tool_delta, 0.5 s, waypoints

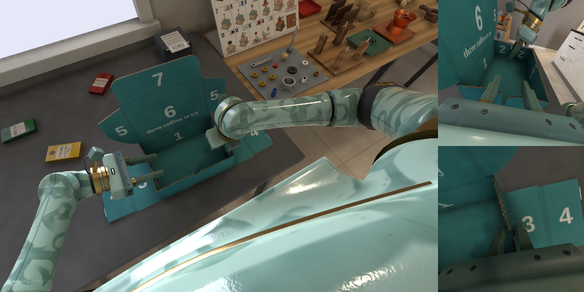R 11 581 334, -12 96 26, 89 -1 45, 26. L -174 538 236, 84 34 43, 46 0 -89, 44. Base. Head -30 61. Camera 611, 0 88 48, 100 0 0

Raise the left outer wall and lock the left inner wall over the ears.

R500500517500500500491 L492502502500499500501 B500500500
